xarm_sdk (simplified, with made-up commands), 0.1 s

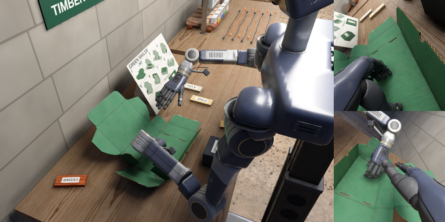R 441 -177 1001, 5 26 -96, 18 95 26, 37, tips 68 93 81, 26 141 101, 4 149 107, -17 136 106, -37 117 92. L 417 35 867, 1 -1 -100, -9 100 -1, 62, tips 15 -8 124, 21 -85 126, 4 -85 125, -12 -86 122, -28 -88 109. Base. Camera 50 733 1767, 33 -70 -63, -91 -42 -1
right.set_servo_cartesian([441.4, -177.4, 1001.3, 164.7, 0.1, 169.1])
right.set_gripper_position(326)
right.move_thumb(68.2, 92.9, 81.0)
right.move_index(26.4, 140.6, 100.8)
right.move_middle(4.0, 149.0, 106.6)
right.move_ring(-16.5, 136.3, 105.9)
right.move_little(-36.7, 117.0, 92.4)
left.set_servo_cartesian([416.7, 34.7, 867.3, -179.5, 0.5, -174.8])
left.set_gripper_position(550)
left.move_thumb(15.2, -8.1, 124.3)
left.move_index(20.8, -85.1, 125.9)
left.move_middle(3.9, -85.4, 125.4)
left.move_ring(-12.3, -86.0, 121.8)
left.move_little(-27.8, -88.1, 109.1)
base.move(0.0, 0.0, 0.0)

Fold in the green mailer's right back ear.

right.set_servo_cartesian([443.1, -177.6, 1000.5, 164.7, 0.0, 169.1])
right.set_gripper_position(268)
right.move_thumb(60.2, 99.9, 77.0)
right.move_index(26.4, 139.6, 101.8)
right.move_middle(5.0, 149.0, 106.6)
right.move_ring(-17.5, 141.4, 101.4)
right.move_little(-39.7, 120.0, 88.4)
left.set_servo_cartesian([416.6, 35.9, 852.8, -180.1, 0.2, -174.8])
left.set_gripper_position(561)
left.move_thumb(13.6, -9.7, 124.5)
left.move_index(20.2, -87.8, 126.0)
left.move_middle(3.0, -88.0, 126.8)
left.move_ring(-12.3, -85.8, 121.7)
left.move_little(-28.0, -88.4, 109.7)
base.move(0.0, -0.2, 0.0)
